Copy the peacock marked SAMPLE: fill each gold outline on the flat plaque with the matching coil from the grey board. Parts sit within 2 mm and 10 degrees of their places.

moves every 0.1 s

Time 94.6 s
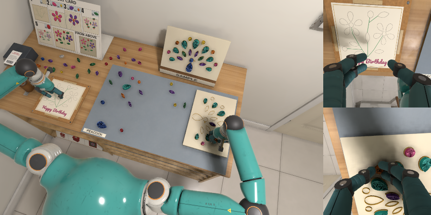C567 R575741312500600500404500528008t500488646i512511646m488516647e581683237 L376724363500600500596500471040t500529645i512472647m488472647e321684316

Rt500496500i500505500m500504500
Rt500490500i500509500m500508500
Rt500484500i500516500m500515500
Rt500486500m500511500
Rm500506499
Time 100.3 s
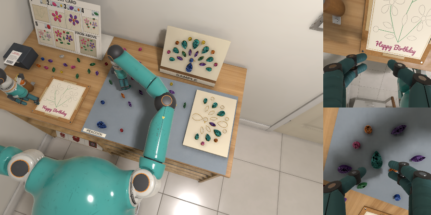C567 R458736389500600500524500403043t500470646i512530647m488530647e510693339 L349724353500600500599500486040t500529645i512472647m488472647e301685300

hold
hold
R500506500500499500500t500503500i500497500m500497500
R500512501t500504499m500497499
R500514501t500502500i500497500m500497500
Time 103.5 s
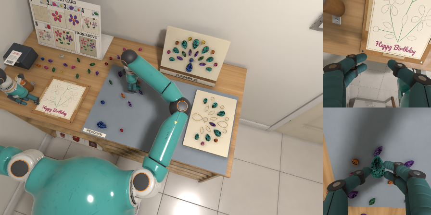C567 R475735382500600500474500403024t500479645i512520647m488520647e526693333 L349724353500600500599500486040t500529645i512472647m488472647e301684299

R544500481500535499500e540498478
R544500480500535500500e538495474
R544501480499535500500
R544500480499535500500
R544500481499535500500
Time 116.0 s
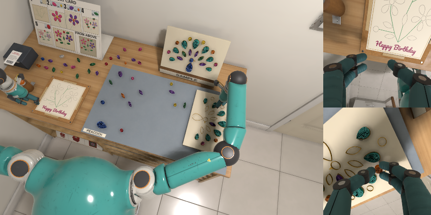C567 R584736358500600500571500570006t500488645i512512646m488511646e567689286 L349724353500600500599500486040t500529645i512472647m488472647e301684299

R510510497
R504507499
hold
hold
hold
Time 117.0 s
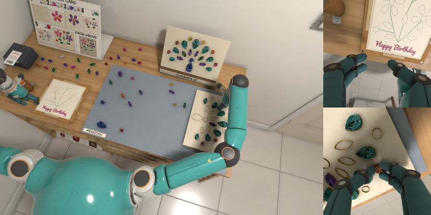C567 R587741357500600500572500569006t500488645i512512646m488511646e567690285 L349724353500600500599500486040t500529645i512472647m488472647e301684299

hold
R500501500
hold
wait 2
Rt500502500i500499500m500498500
Rt500501500i500499500m500499500
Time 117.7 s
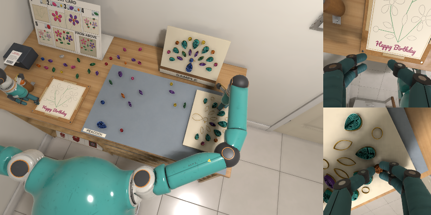C567 R587741357500600500572500569007t500488646i512512646m488511646e567691285 L349724353500600500599500486040t500529645i512472647m488472647e301684299

Rt500499500i500502500m500502500
Rt500497500i500503500m500503500
Rt500496500i500505500m500505500
Rt500493500i500507500m500507500
Ri500505500
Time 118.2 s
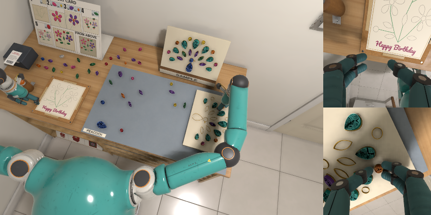C567 R587741357500600500572500569018t500482646i512518646m488517646e567691285 L349724353500600500599500486040t500529645i512472647m488472647e301684299

hold
Rt500498500m500502501
hold
R500499500t500499500
R500496500m500501500
R500492500
R500489500
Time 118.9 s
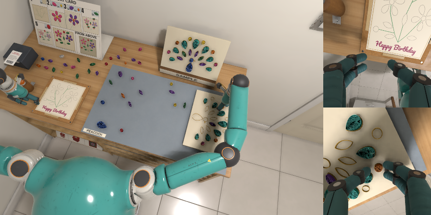C567 R587739357500600500572500569024t500479646i512519646m488520647e567690285 L349724353500600500599500486040t500529645i512472647m488472647e301684299

R495489502
R486490505
R473493510
R460496515
R451499518
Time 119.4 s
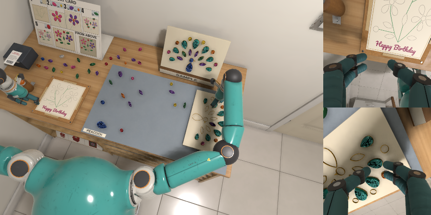C567 R576735361500600500572499569024t500479646i512519646m488520647e566690288 L349724353500600500599500486040t500529645i512472647m488472647e301684300

R446500520e493500519
R445500522e490498523
R443500522
R444500521
R444500522
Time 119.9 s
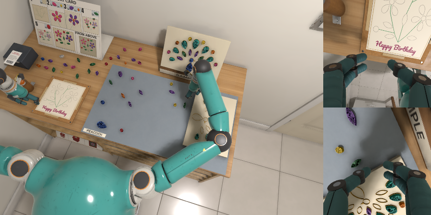C567 R545735373500600500572500569024t500479646i512519646m488520647e561690300 L349724353500600500599500486040t500529645i512472647m488472647e301684300

R444500522499500500500
R443500522
R442500522e472499534
R443500522e470497531
R444500522
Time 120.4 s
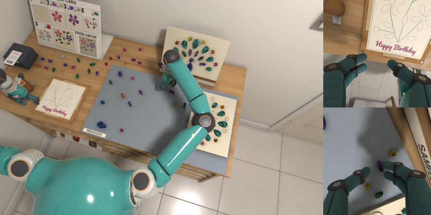C567 R514735385500600500572500569024t500479646i512519646m488520647e546690319 L349724353500600500599500486040t500529645i512472647m488472647e301684300

R443500522
R443501522
R444500522
R445500521e453498523
R449500519e453496518
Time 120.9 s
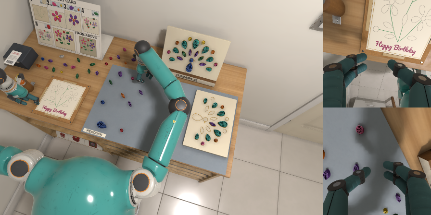C567 R483735396500600499572500569024t500479646i512519646m488520647e522690335 L349724353500600500599500486040t500529645i512472647m488472647e301684299

R456502516
R464505514500500501500
R475506510
R486509505
R494508503
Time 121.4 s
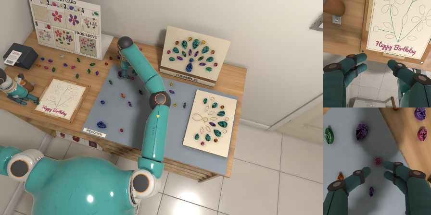C567 R466737403500600500572501569024t500479646i512519646m488520647e505691340 L349724353500600500599500486040t500529645i512472647m488472647e301684300

R498504501
hold
hold
hold
R501507501t500502499m500498499
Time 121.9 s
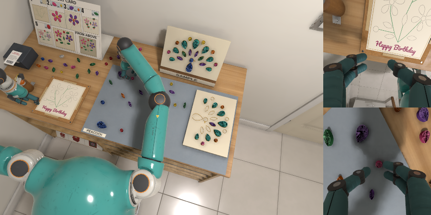C567 R466739403500600500572500569024t500479646i512519646m488520647e504692340 L349724353500600500599500486040t500529645i512472647m488472647e301684299

R501513501t500506498i500497499m500496499
R501513500t500502500i500500501m500499500
R501510500t500503499i500498499m500498499
R500508500t500503499i500497499m500497499
R500506500t500500501i500499500m500499500
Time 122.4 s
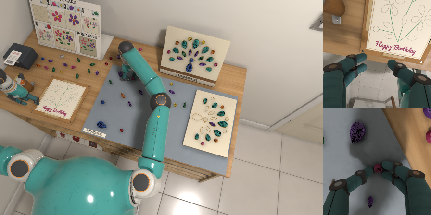C567 R466745403500600500572500569016t500484644i512517645m488517645e506695340 L349724353500600500599500486040t500529645i512472647m488472647e301684299

Rt500502500i500498500m500498500
Rt500502500i500498500m500498500
Rt500498501i500501501m500501501
Rt500497501
Rt500502501i500498501m500498501
Rt500505500i500496500m500496500
Ri500495500m500495500
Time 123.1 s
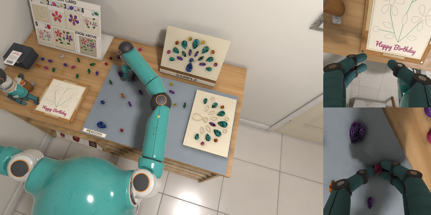C567 R466745403500600500572500569011t500486646i512515647m488514647e506696340 L349724353500600500599500486040t500529645i512472647m488472647e301684299

Rt500505500i500495500m500495500
Rt500505500i500495500m500495500
Rt500501500i500499500m500499500
Rt500503498i500497498m500497498
Rt500505497i500496498m500496498
Rt500506497
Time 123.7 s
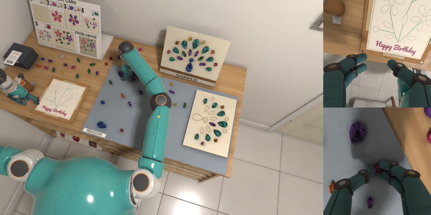C567 R466745403500600500572500569007t500488645i512512646m488512646e506695340 L349724353500600500599500486040t500529645i512472647m488472647e301684299

R499498500t500506498i500496499m500496499
R499495500
R500490500
R501487499m500495498
R506483498
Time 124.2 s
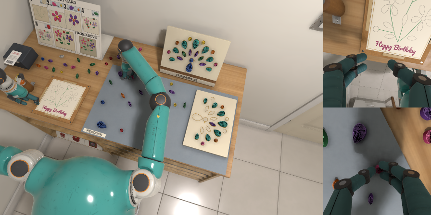C567 R466741403500600500572500569006t500489645i512511646m488512647e505694340 L349724353500600500599500486040t500529645i512472647m488472647e301684299

R515480496
R529485491e529490492
R544492486i500498499e543493486
R554497483t500504499m500497499
R557499482500500500500
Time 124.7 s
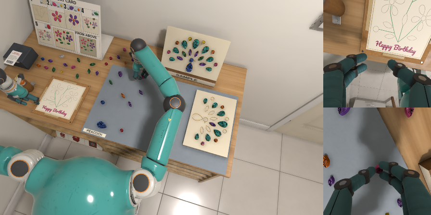C567 R484735398500600500572500569006t500489646i512511646m488511646e522690335 L349724353500600500599500486040t500529645i512472647m488472647e301685300

R558499482t500504498
R558500482
R558500482m500496499e538498471
R558500482
R558500482t500505498
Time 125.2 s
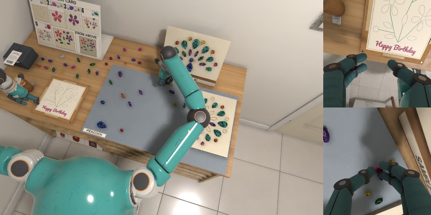C567 R516735388499600500572500569006t500489645i512511646m488512647e545690320 L349724353500600500599500486040t500529645i512472647m488472647e301685300

R558500482
R558500482
R558500482
R558500482500500499500i500497499e518498472
R558500482e515497474
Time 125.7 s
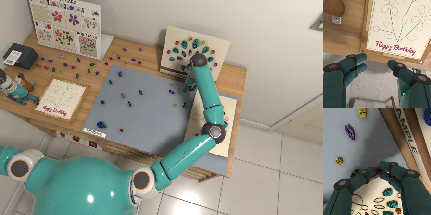C567 R548735378500600500572500569006t500489645i512511646m488512647e558691305 L349724353500600500599500486040t500529645i512472647m488472647e301684299

R554500483e511497480
R549501485m500495498
R540503488
R531506490t500506498
R520509494
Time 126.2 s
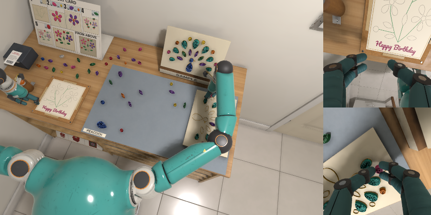C567 R573736370500600500572500569006t500489645i512511646m488511647e563691297 L349724353500600500599500486040t500529645i512472647m488472647e301685300

R510510497
R503507499
hold
hold
hold
R500502500
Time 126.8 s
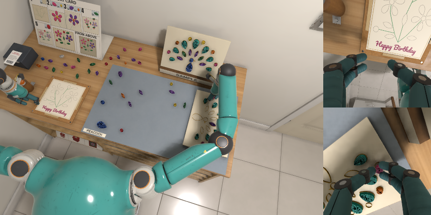C567 R575739369500600500572500569005t500489645i512511646m488511647e563692296 L349724353500600500599500486040t500529645i512472647m488472647e301685300

R499504500
R499504500
R500503500
R500502500
R500502500
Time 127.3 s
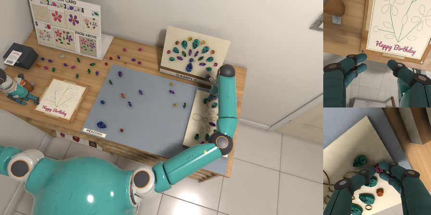C567 R575741369500600500572500569005t500489645i512511646m488511647e563692296 L349724353500600500599500486040t500529645i512472647m488472647e301685300

hold
hold
Rt500504498i500498499m500497499
Rt500501500i500499500m500499500
Rt500499500i500501500m500501500
Rt500498500i500502500m500502500
